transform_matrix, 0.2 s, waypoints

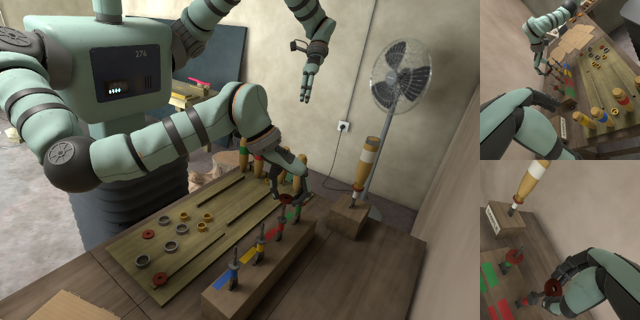R 581 26 170, 1 -1 -100, 94 35 0, 25, tips 13 21 104, 20 58 106, 6 58 105. L 418 384 277, 0 0 -100, -42 91 0, 81, tips 13 10 103, 20 -89 104, 5 -89 105. Base. Camera 778 -379 491, -54 69 -48, 77 64 5
right matrix: -0.346 0.938 0.006 0.581 0.938 0.346 -0.010 0.026 -0.011 0.002 -1.000 0.170; gripper: 0.025; thumb: 0.013 0.021 0.104; index: 0.020 0.058 0.106; middle: 0.006 0.058 0.105
left matrix: -0.906 -0.423 0.003 0.418 -0.423 0.906 -0.004 0.384 -0.001 -0.005 -1.000 0.277; gripper: 0.081; thumb: 0.013 0.010 0.103; index: 0.020 -0.089 0.104; middle: 0.005 -0.089 0.105
base: 0.000 0.000 0.000

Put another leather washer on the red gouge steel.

right matrix: -0.346 0.938 0.030 0.580 0.938 0.346 0.015 0.025 0.004 0.033 -0.999 0.160; gripper: 0.021; thumb: 0.013 0.024 0.104; index: 0.020 0.057 0.105; middle: 0.006 0.057 0.105
left matrix: -0.906 -0.423 0.003 0.418 -0.423 0.906 -0.003 0.384 -0.001 -0.004 -1.000 0.277
